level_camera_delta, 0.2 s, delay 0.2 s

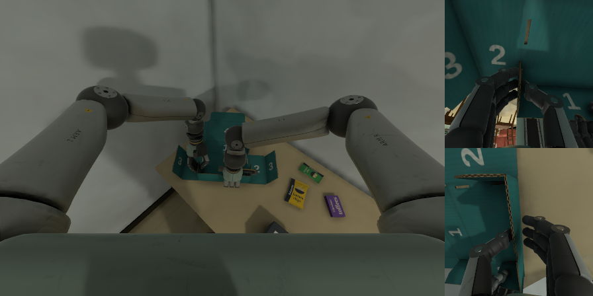R 41 710 298, 0 99 11, -6 11 -99, 11, tips 0 -15 143, 23 15 146, 0 14 146, -23 15 146. L -112 726 361, -1 94 -33, 100 -1 -4, 0, tips 0 8 144, 23 -8 147, 0 -7 147, -23 -6 145. Base. Head 0 57. Camera 773, 0 84 54, 100 0 0

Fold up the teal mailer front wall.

R500500500500500500498t500497501i500494501m500494501r500494501 L499507501502500500500t500479489i500513494m500514494r500510495 B500500500
